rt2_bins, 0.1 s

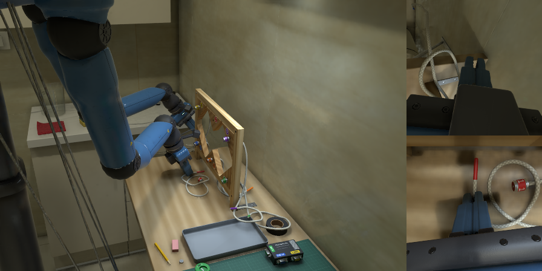R 473 94 17, 41 1 -91, 3 -100 0, 5. L 619 297 67, 57 -21 -79, 82 6 57, 5. Base. Camera -73 -957 731, 45 78 -43, 87 -49 2

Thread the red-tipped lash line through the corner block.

0 128 128 128 128 128 128 255 128 126 127 128 129 128 187 128 128 128
